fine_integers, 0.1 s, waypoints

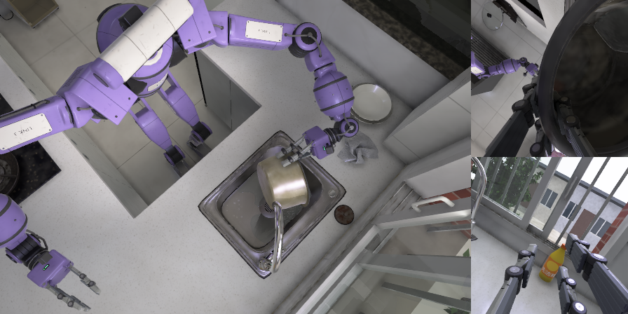R 489 -588 1093, 97 25 -1, 24 -93 28, 38. L 589 144 1007, -28 -95 -16, 62 -6 -78, 11. Camera 681 -185 1984, -22 20 -95, 69 72 0
48902,-58766,109342,21345,5851,21898,3810,58879,14357,100711,10229,19775,-18630,1057

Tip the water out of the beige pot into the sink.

48932,-58697,109309,21440,5880,21852,3810,60361,17628,100788,9167,18086,-20668,43
